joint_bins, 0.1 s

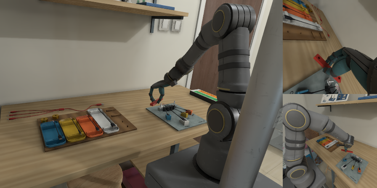R joints 15 11 -8 119 55 35 -91, 470 -71 83, 1 -1 -100, 89 45 1, 12, tips 13 26 104, 20 51 105, 6 51 105. Torso joints 473. Base. Camera -179 476 409, 77 -54 -33, -55 -83 9

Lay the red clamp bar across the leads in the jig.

130 131 125 125 129 122 136 0 128 128 128 128 128 128 128 128 128 128 128 128 128
